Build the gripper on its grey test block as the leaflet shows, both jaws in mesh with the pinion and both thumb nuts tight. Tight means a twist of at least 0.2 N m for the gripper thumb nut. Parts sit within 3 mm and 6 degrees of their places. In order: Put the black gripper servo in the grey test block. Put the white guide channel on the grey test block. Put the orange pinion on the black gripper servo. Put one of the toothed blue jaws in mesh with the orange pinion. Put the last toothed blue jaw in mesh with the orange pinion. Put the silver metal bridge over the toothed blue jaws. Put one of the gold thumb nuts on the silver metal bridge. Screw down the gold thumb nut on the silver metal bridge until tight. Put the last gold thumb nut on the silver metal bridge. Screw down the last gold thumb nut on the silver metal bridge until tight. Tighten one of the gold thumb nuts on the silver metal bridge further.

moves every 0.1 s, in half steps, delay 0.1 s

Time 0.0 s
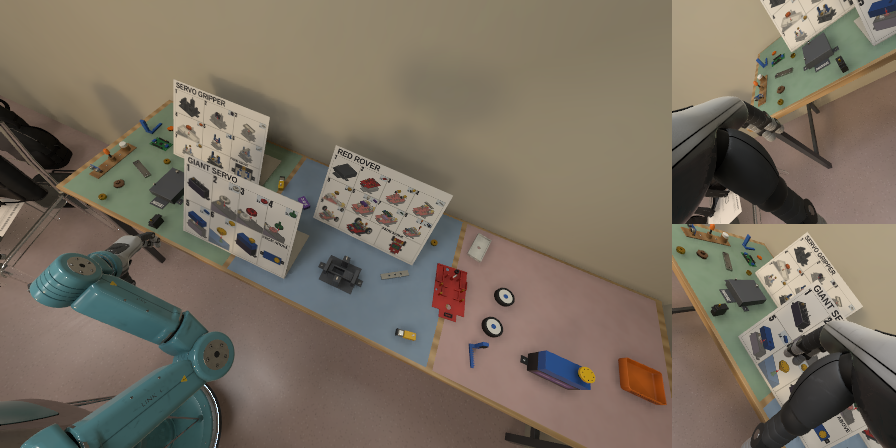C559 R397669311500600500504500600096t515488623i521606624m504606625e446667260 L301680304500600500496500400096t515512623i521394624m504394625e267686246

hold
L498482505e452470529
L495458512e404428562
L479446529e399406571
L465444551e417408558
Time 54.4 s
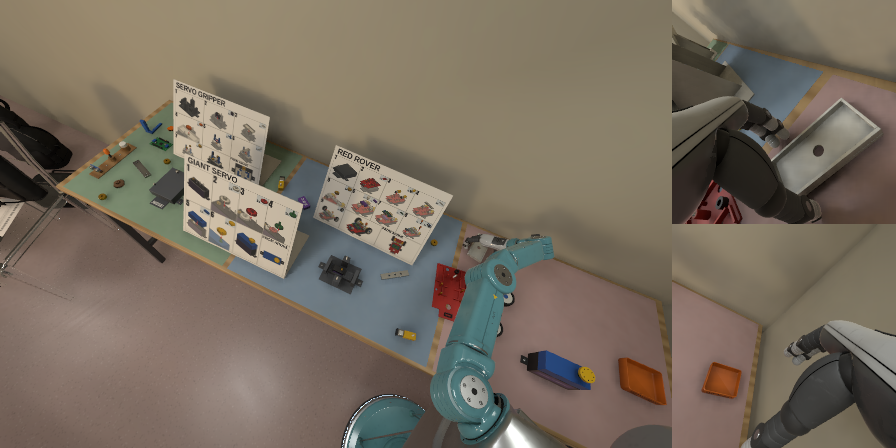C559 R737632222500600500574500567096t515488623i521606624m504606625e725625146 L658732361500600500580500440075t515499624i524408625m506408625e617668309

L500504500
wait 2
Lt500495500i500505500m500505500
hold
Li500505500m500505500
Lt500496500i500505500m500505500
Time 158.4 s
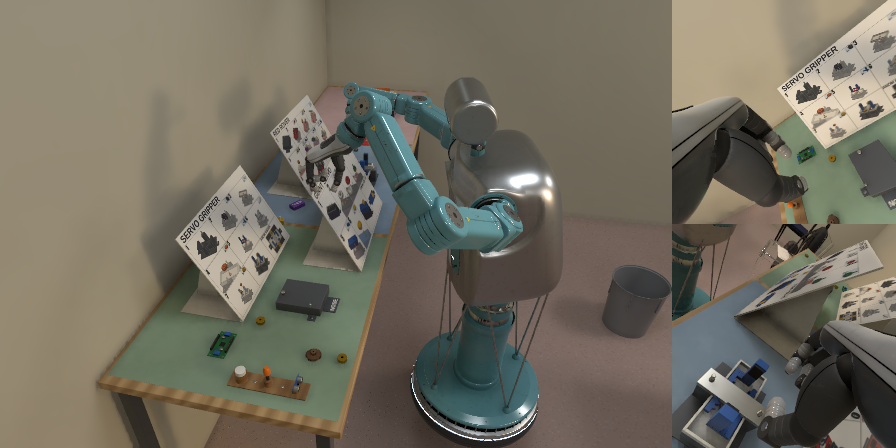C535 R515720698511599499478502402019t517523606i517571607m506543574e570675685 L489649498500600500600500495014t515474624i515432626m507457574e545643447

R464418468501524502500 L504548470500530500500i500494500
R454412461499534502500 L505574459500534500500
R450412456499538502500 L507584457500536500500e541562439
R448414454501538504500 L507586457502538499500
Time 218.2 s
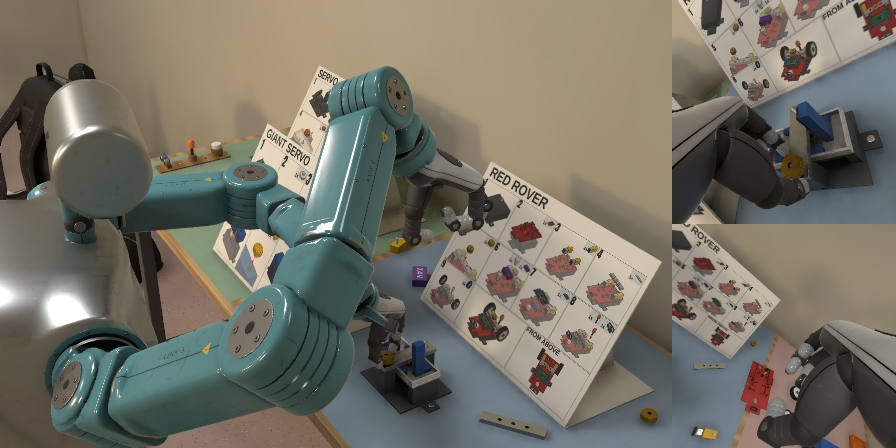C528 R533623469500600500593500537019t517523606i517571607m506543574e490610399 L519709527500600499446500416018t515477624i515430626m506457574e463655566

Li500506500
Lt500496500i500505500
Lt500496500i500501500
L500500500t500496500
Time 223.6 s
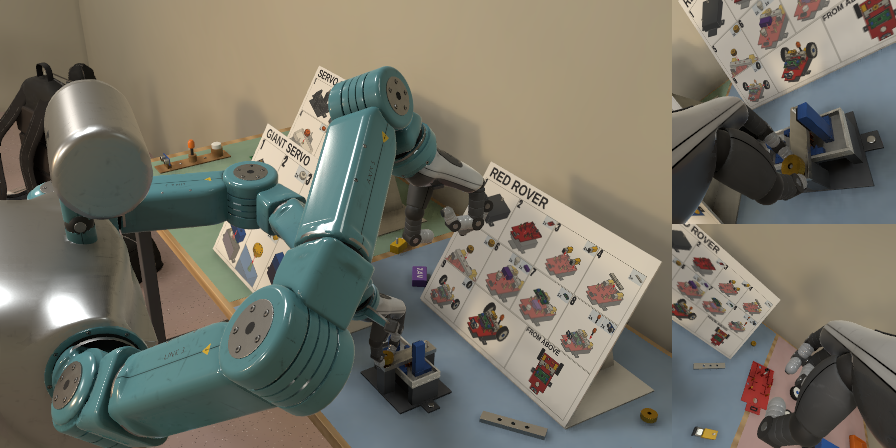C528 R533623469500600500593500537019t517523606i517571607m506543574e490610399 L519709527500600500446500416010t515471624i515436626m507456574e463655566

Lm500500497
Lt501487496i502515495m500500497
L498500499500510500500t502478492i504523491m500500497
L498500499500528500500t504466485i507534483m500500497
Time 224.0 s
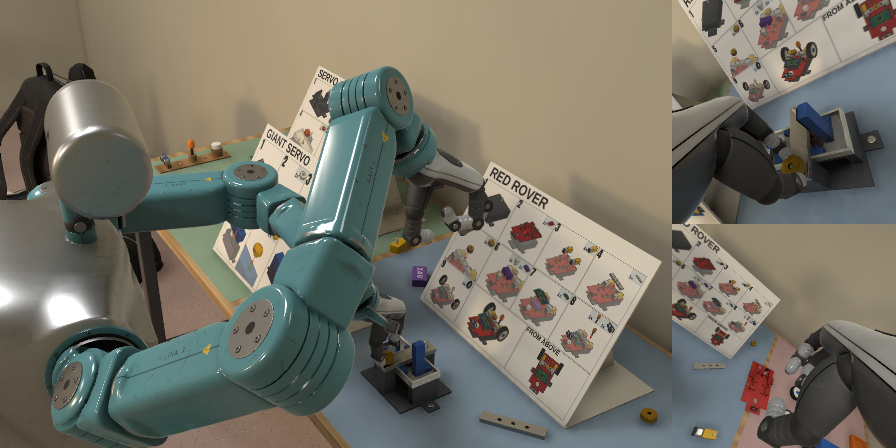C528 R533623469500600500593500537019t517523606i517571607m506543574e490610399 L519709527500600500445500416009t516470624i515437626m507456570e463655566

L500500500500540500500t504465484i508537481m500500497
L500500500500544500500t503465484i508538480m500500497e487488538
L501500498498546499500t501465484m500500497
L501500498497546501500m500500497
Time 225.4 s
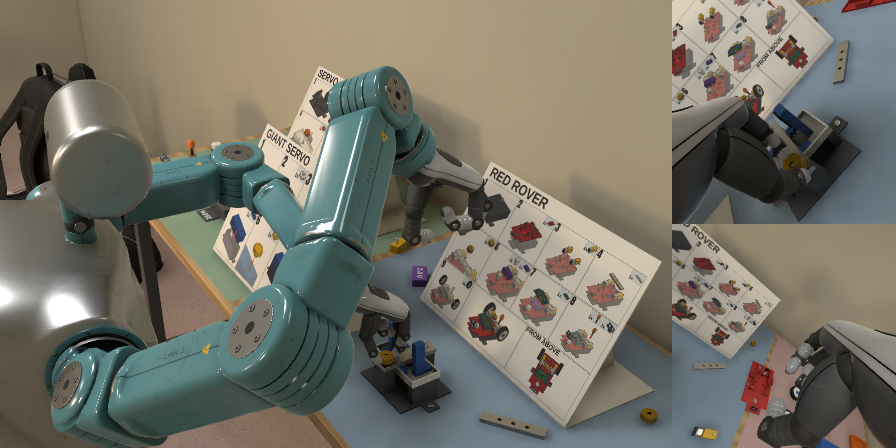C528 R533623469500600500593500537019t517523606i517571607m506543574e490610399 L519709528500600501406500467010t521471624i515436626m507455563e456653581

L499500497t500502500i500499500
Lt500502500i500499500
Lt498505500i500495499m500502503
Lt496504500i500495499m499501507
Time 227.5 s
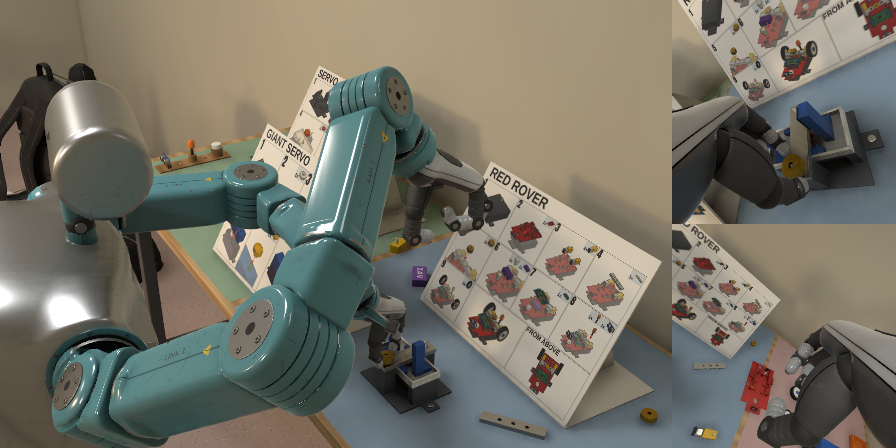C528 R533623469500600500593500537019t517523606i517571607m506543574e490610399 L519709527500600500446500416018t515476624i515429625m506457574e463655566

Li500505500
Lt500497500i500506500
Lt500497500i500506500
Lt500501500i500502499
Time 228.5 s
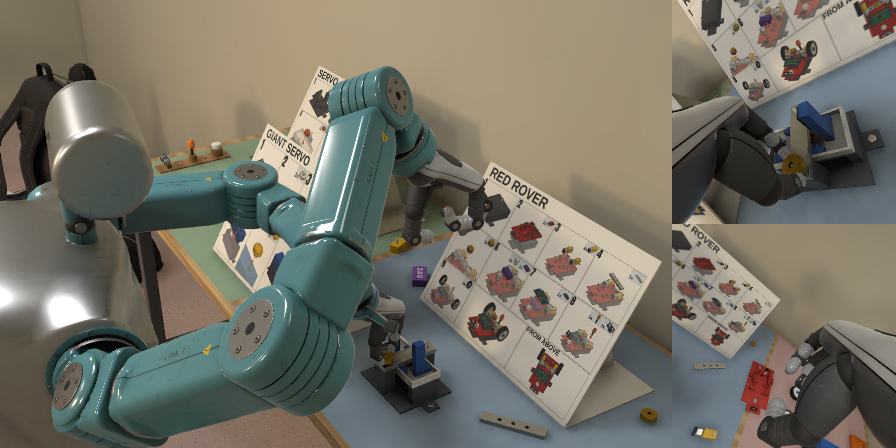C528 R533623469500600500593500537019t517523606i517571607m506543574e490610399 L518709527500600500446500416009t515471624i515436625m506457571e463655566

Lt501492498i501508498m500500497
Lt501496499i501505499m500500497
Lm500500497
L501500498500510500500t501491498i501510497m500499498
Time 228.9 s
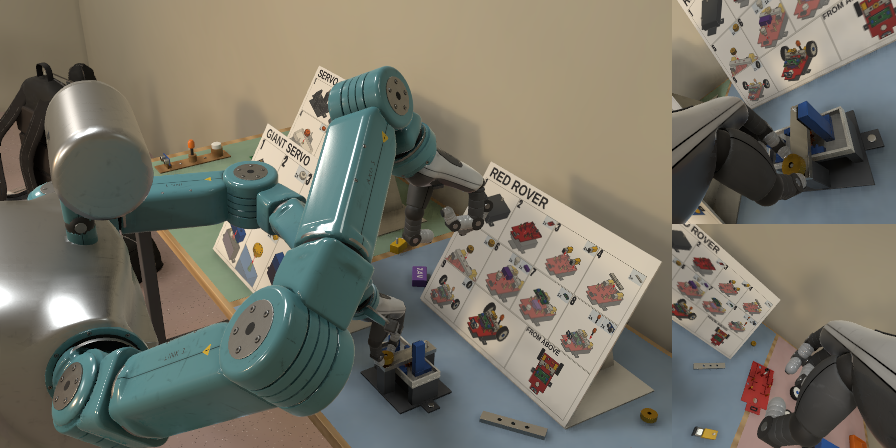C528 R533623469500600500593500537019t517523606i517571607m506543574e490610399 L519709527500600500446500416010t515471624i515436625m506456566e463655566

L501500498500528500500t501485496i502516495m500499498
L500500500498540499500t502483495i503518494m500499498
L500500500498544499500t502482495i503519494e486488540
L500500500500544500500t501484495i503517494
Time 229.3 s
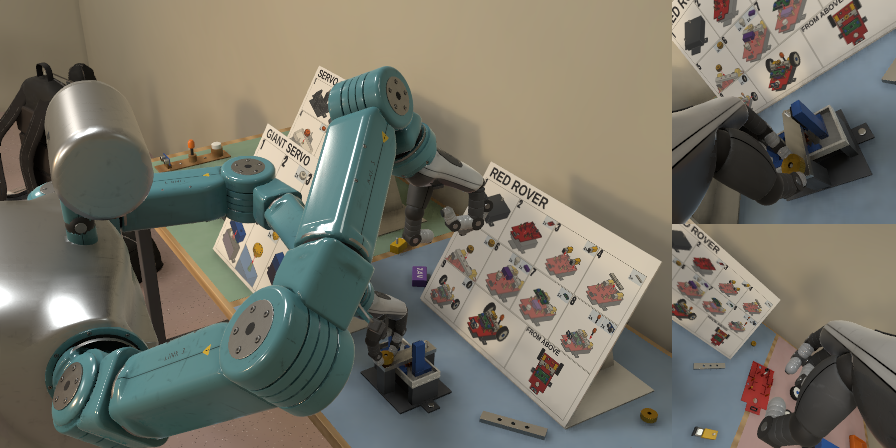C528 R533623469500600500593500537019t517523606i517571607m506543574e490610399 L519709527500600500429500429009t516470624i515437625m506455564e462654570

L501500498500546500500m500500499
L501500498500546500500t498483494i503519493
L500500500500544500500t498479493i504523492
L500500500500534500500t498476491i505526490
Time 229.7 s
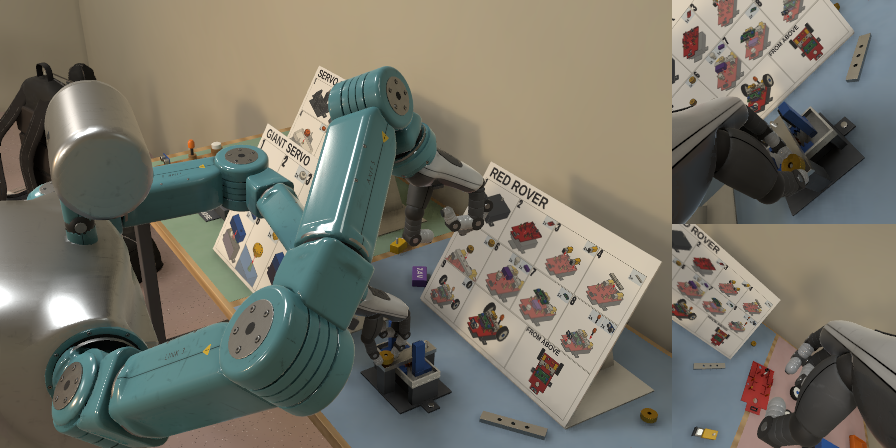C528 R533623469500600500593500537019t517523606i517571607m506543574e490610399 L519709527500600500410500456008t520469624i515437625m506455563e459652578

L500500500498518499500t497473489i506530487
Lt496469487i507533484
Lt495466484i507536481
hold
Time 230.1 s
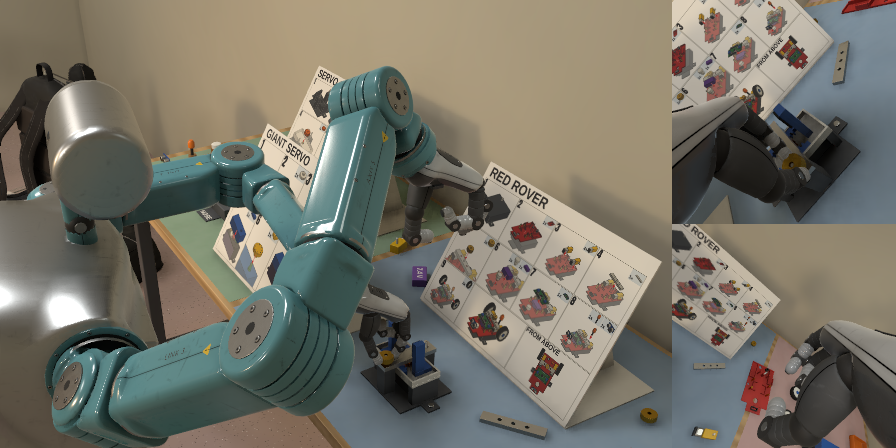C528 R533623469500600500593500537019t517523606i517571607m506543574e490610399 L519709527501600500406501467007t522469624i515437625m506455563e456653582

Lt497482494i504519493
L501500498t500501500i500501500
Li500499500
Lt500502500i500499500
Lt500502500i500499500
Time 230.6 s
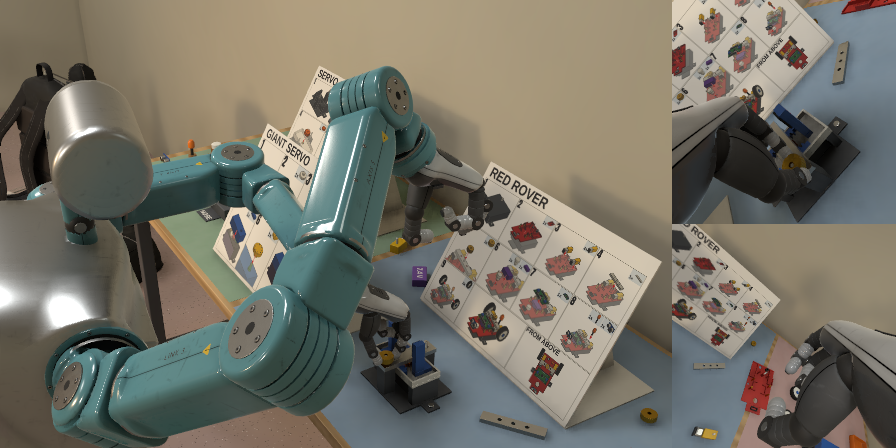C528 R533623469500600500593500537019t517523606i517571607m506543574e490610399 L519709527501600500406500467010t522470624i515435626m506455563e456653582

L500500500t500503500i500498500
Lt497505500i500495499m500500503
Lt495504500m500500505
Lt495503501i500497500m500500506
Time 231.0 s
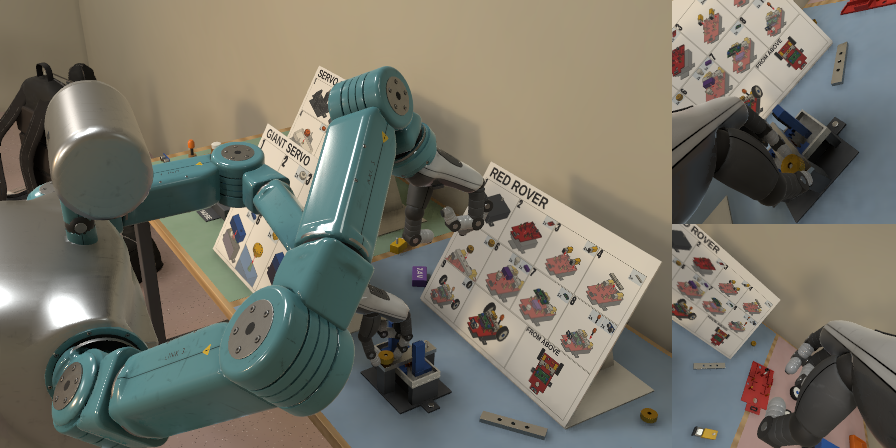C528 R533623469500600500593500537019t517523606i517571607m506543574e490610399 L519709527500600500406500467015t521474624i515432625m506455564e456653582

Lt496502500m500500506
L500494500m500500506
L500486500m500501504
L500470500t499500500m500501503e500476500
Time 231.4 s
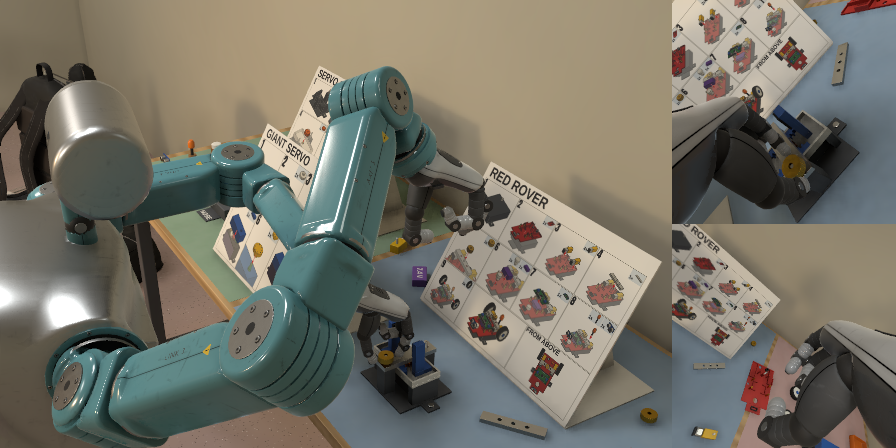C528 R533623469500600500593500537019t517523606i517571607m506543574e490610399 L519708527500600500406500467019t516477624i515429626m506456572e456652582

L500450500
L500434500
L499428502
L500444500
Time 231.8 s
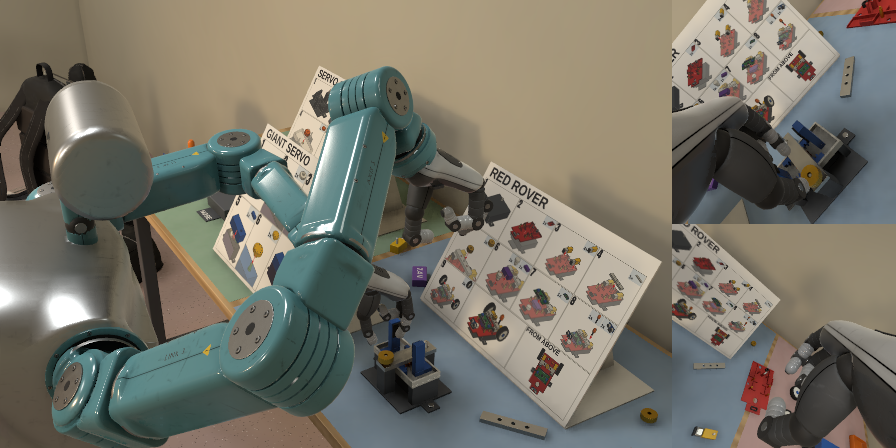C528 R533623469500600500593500537019t517523606i517571607m506543574e490610399 L519697527501600500406500467018t516476624i515429626m507457574e456647582

L500472500
hold
hold
hold
L514494521500494500500t500504500i500496500
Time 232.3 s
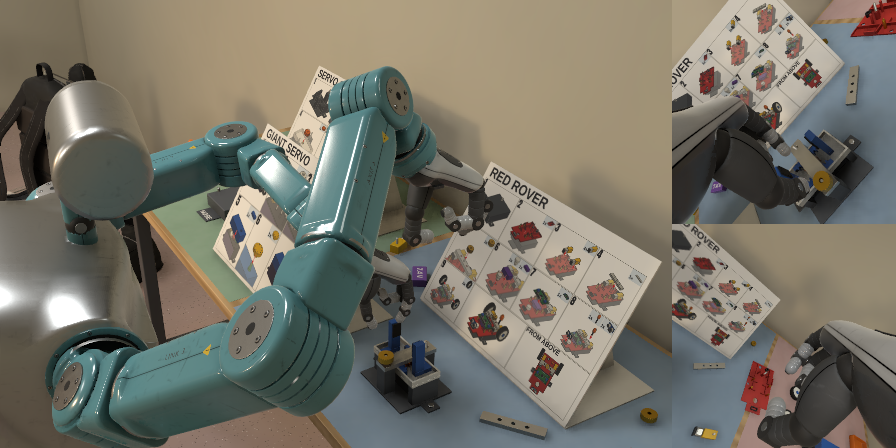C528 R533623469500600500593500537019t517523606i517571607m506543574e490610399 L519691527501600500406500467018t516476624i515429626m507457574e456643582

L529486543502488501500
L545480565501486503500i500497500e494488508
L554474576500486500500e489486512
L557472585500486500500e490488510
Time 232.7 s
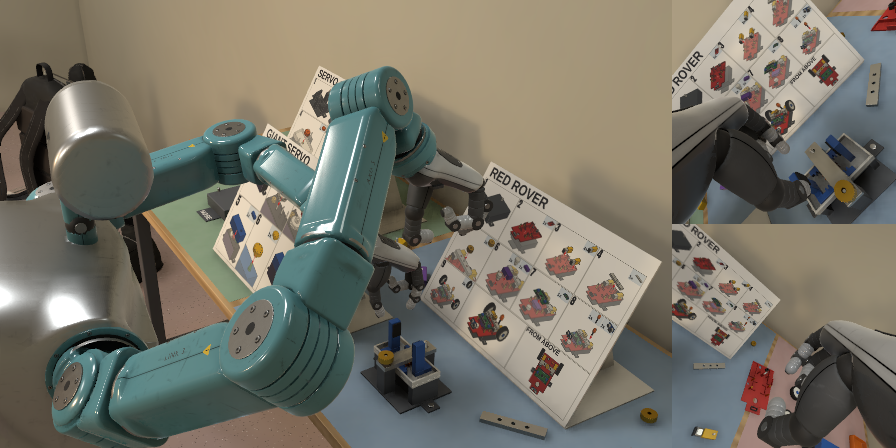C528 R533623469500600500593500537019t517523606i517571607m506543574e490610399 L526688538499600500409499459024t515480624i515426626m506457574e455641583

L557472585500488500500
L559472586501488498500
L558472583501488498500
L551476575501490498500
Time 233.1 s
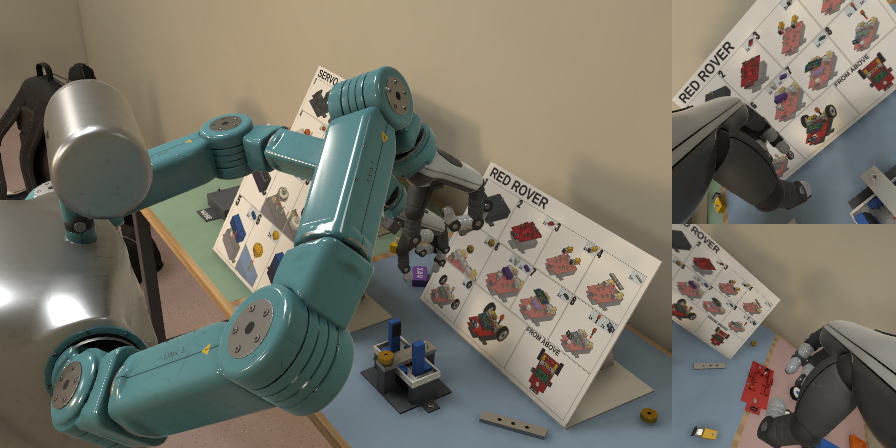C528 R533623469500600500593500537019t517523606i517571607m506543574e490610399 L536683554499600500412499452024t515480624i515426626m506457574e454640584

L542480561501492498500
L524488535501494498500
hold
L502498501
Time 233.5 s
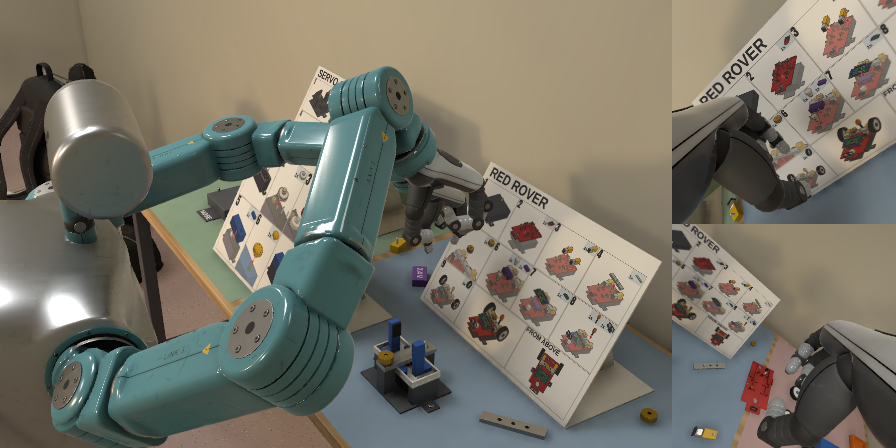C528 R533623469500600500593500537019t517523606i517571607m506543574e490610399 L545679567499600500416499446024t515480624i515426626m506457574e456640580

hold
hold
B500501501
B501508505
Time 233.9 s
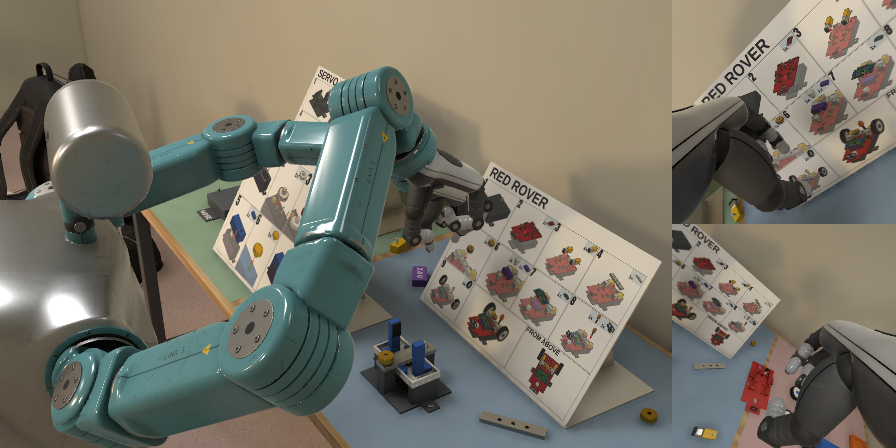C528 R533623469500600500593500537019t517523606i517571607m506543574e490610399 L545678567500600500416500446024t515480624i515426626m506457574e456639580

B502520513
B503534523
B504545531
B504554536
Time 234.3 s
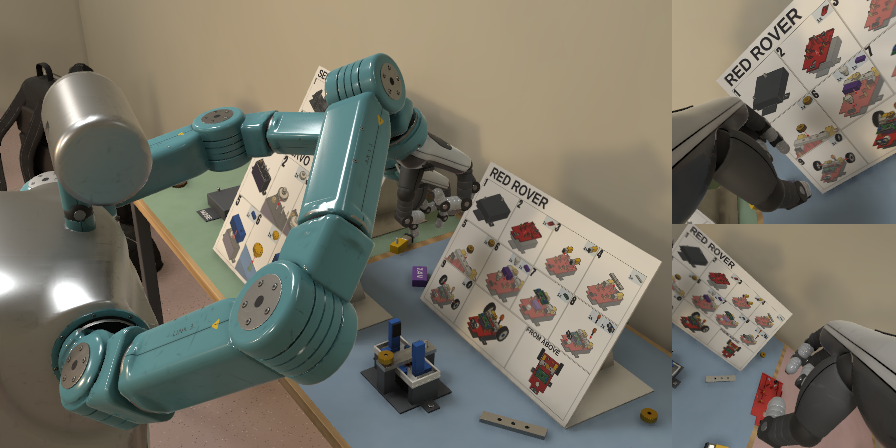C528 R530623486500600500591500542019t517523606i517571607m506543574e490610410 L537678584500600500419500442024t515480624i515426626m506457574e450639590

B504559539
B504560541
B504557540
B504551535
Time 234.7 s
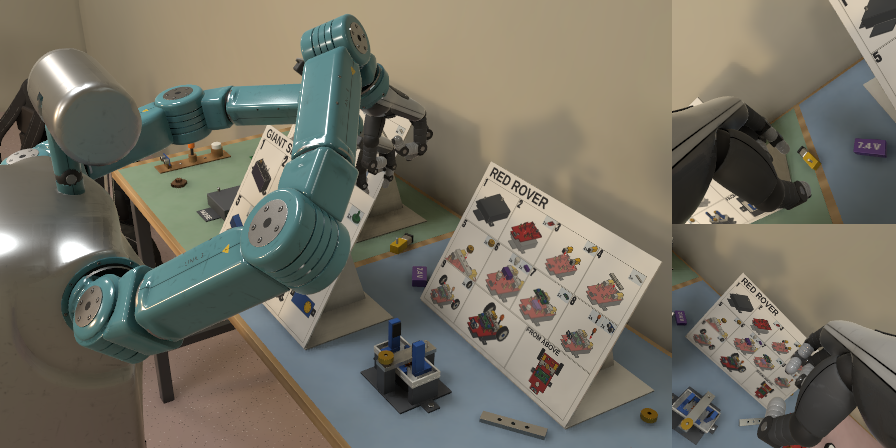C528 R518623533500600500584500554019t517523606i517571607m506543574e489610456 L512679632500600500427500431024t515480624i515426626m506457574e422639628

B504541528
B503530521
B501516512
B501507505
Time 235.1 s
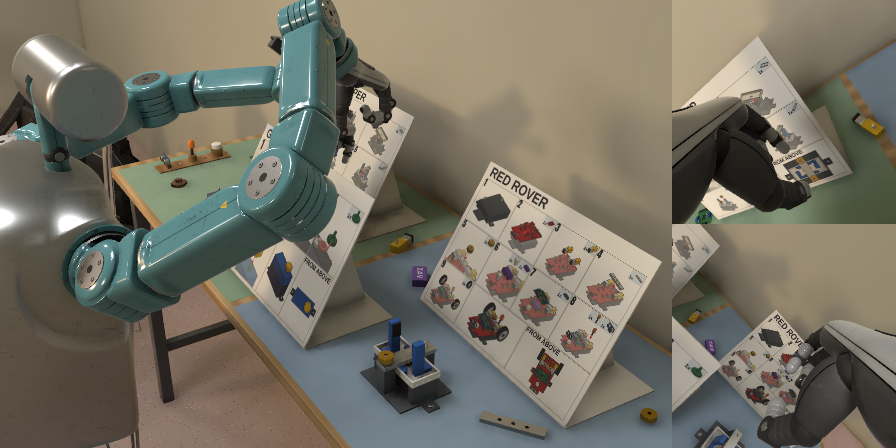C528 R510623555500600499580500560019t517523606i517571607m506543574e486610476 L497679653500600500432500427024t515480624i515426626m506457574e407639643

B504510508
B508523517
B512537526
B515547533
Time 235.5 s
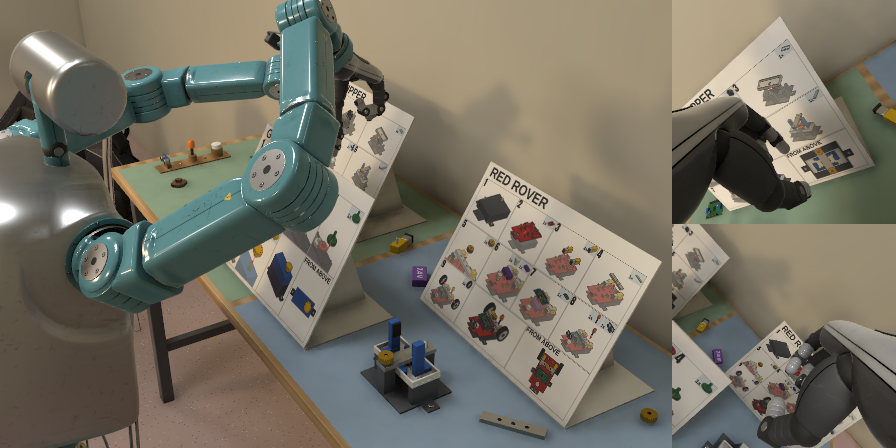C528 R507623566500600500578500562019t517523606i517571607m506543574e486610484 L491678663500600500435500424024t515480624i515426626m506457574e403639649

B518554538
B519558541
L499502502 B518558541
B517554539
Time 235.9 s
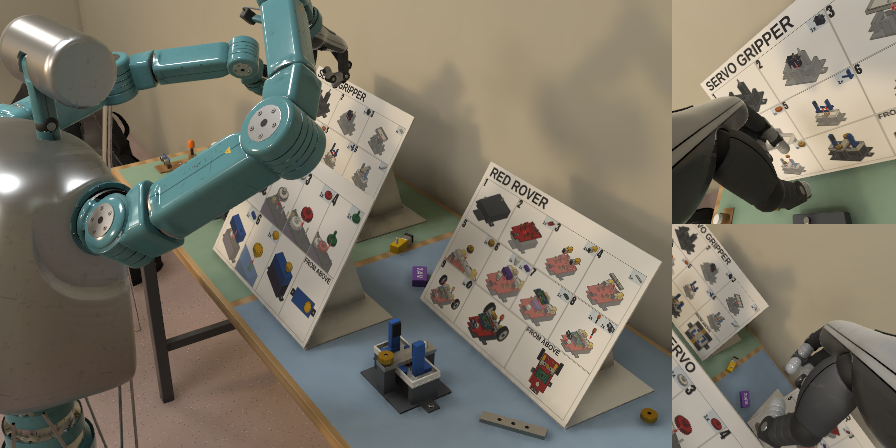C528 R490623612500600500569500572019t517523606i517571607m506543574e480610530 L461679706500600500445500416024t515480624i515426626m506457574e374640681

B515547534
B512538527
B509526519
B505513510
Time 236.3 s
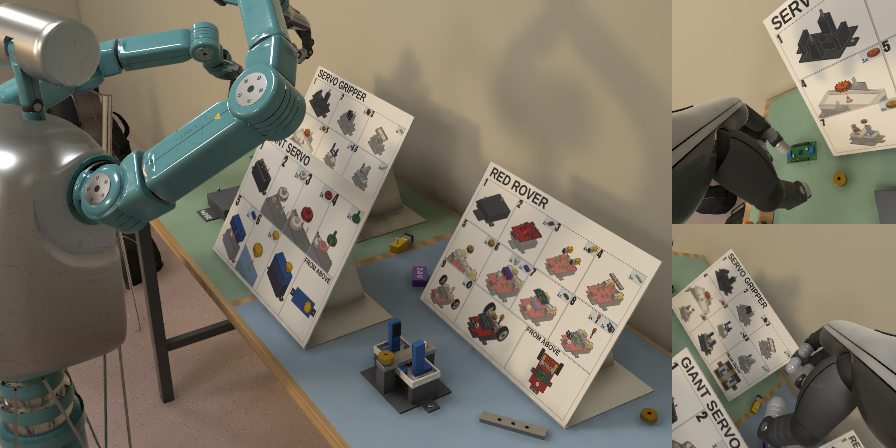C528 R477623638500600499563500578019t517523606i517571607m506543574e474610553 L440679729500600500452500412024t515480624i515426626m506457574e358640696

hold
hold
hold
hold
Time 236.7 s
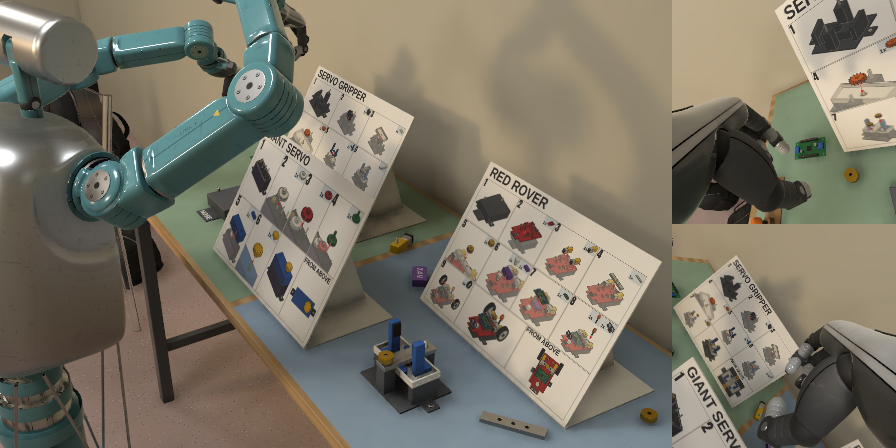C528 R476623640500600500562500578019t517523606i517571607m506543574e473610558 L438679731500600500453500412024t515480624i515426626m506457574e354640699

hold
hold
L500504500
L506528501500496500500
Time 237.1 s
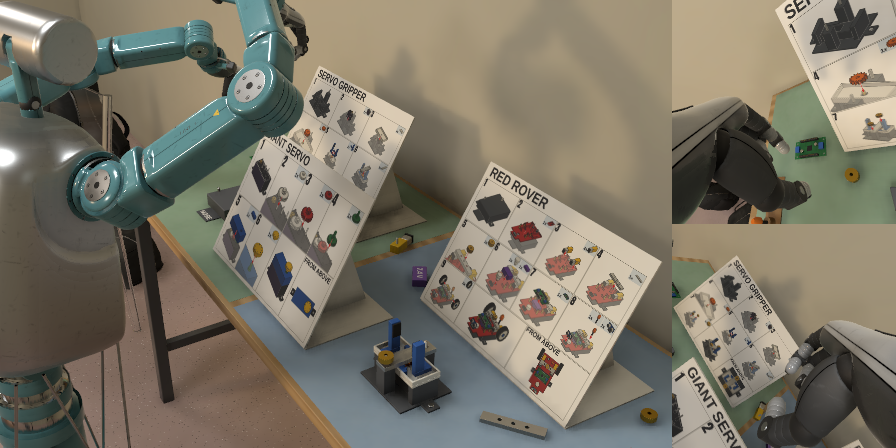C528 R476623640500600500562500578019t517523606i517571607m506543574e473610558 L438679731500600500453500412024t515480624i515426626m506457574e354640699

L512558502500494500500
L520580501500492500500
L520590504500490500500
L520590501500490500500
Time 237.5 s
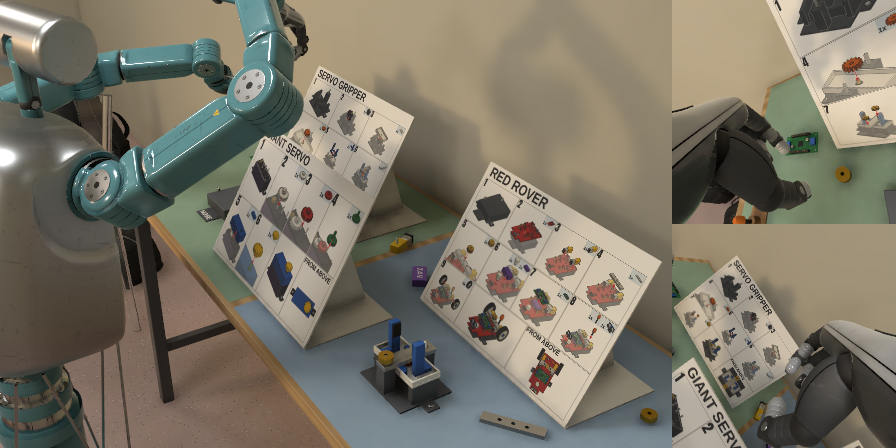C528 R476623640500600500562500578019t517523606i517571607m506543574e473610558 L441692732500600500458500409024t515480624i515426626m506457574e357645698

L518586500501490498500
L513570500
L509550500500496500500e516520486
L505526498
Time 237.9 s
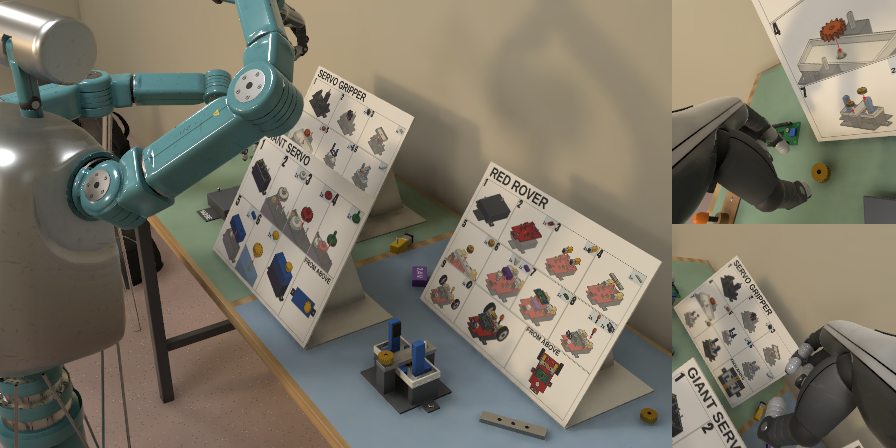C528 R476623640500600500562500578019t517523606i517571607m506543574e473610558 L444708732500600500463500407024t515480624i515426626m506457574e362655694

hold
hold
hold
L502526508503502499500
L508554515503504499500
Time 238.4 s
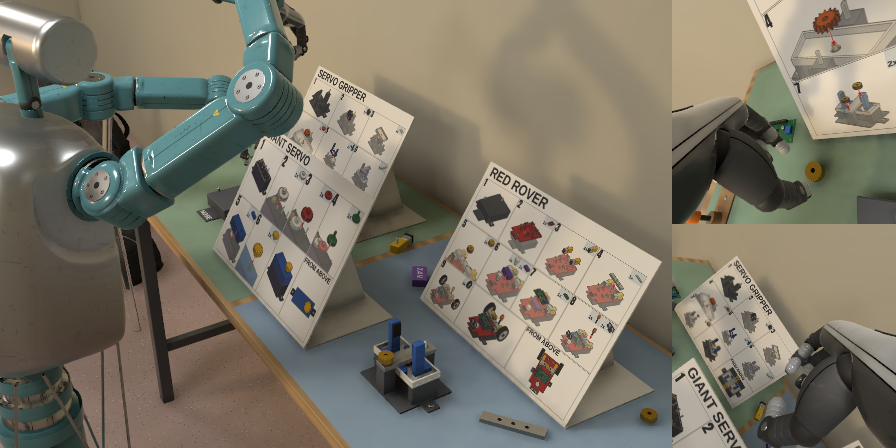C528 R476623640500600500562500578019t517523606i517571607m506543574e473610558 L445711732500600500464500407024t515480624i515426626m506457574e364657693

L507562513500504500500
L503550506
L501536503
L500524500
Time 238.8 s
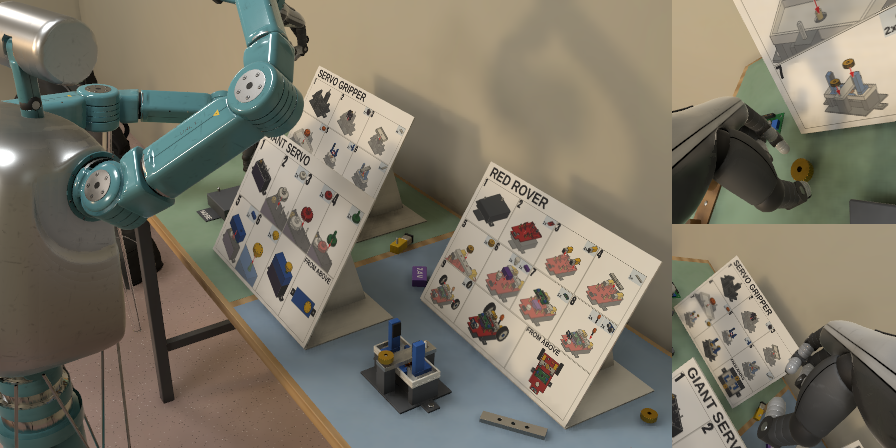C528 R476623640500600500562500578019t517523606i517571607m506543574e473610558 L446721734500600500462500408024t515480624i515426626m506457574e367662690

L500512500
hold
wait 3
Lt500495500i500506500
hold
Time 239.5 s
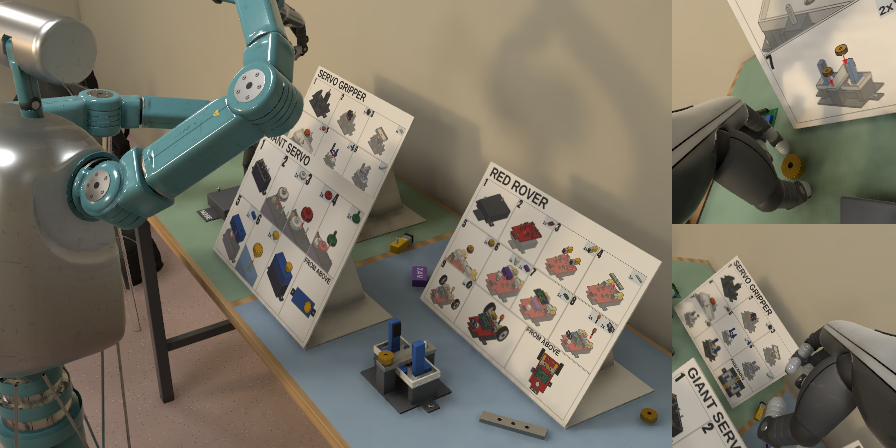C528 R476623640500600500562500578019t517523606i517571607m506543574e473610558 L446725734500600500462500408024t515480624i515426626m506457574e367664689

Lt500495500i500506500
Lt500496500i500506500
Lt500496500i500506500
Li500506500
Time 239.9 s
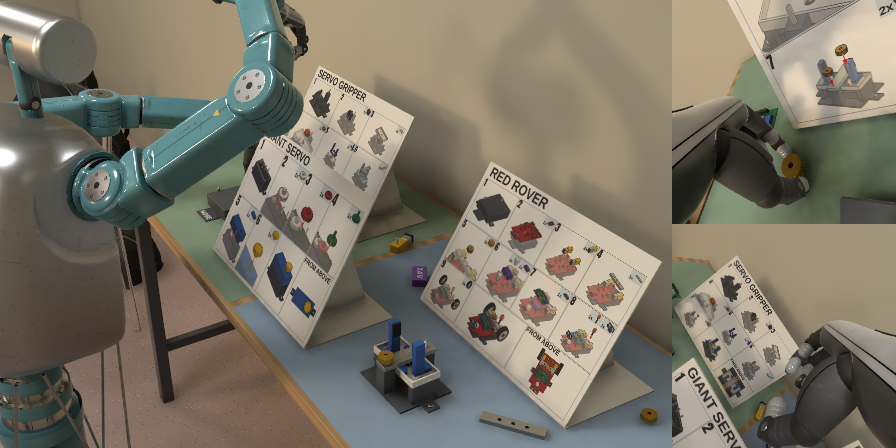C528 R476623640500600500562500578019t517523606i517571607m506543574e473610558 L446725734500600500462500408015t516475624i515432626m506457574e367664689

Lt499496500i500506500
Lt499500500i500503499
Lt500495499i501507498m500500499
Lt501490497i502511496m500500497
